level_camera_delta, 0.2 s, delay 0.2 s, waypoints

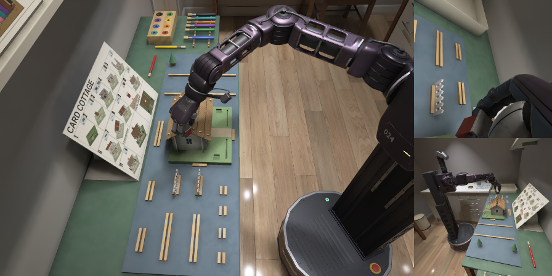R -96 678 548, -10 99 11, -70 1 -71, 19, tips 13 22 104, 20 54 106, 6 54 105, -8 34 48, -18 34 43. Base. Camera 877, -4 80 60, 100 5 0

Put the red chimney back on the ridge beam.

R502476557499462499485t501515495i499493497m499492497r500500500l500500500 B500500500
